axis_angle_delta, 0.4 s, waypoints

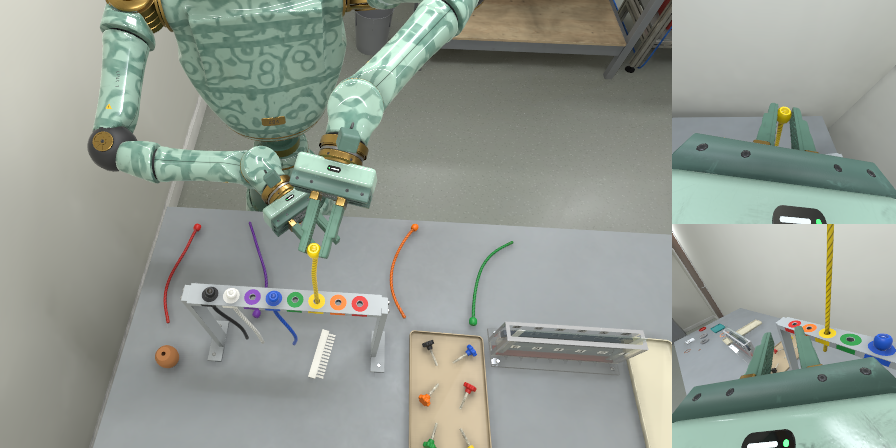R 566 81 371, 83 54 -13, 55 -84 0, 30. L 671 58 562, 83 -39 -39, -43 -90 -1, 18. Base. Camera 960 49 1109, -51 7 -86, 14 99 0

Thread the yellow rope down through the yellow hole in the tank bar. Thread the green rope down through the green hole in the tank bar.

right position: 0.0 0.0 0.0
left position: -0.2 -0.4 -1.1; rotation: 0.49 0.87 -0.06 0.1; gripper: 0.0
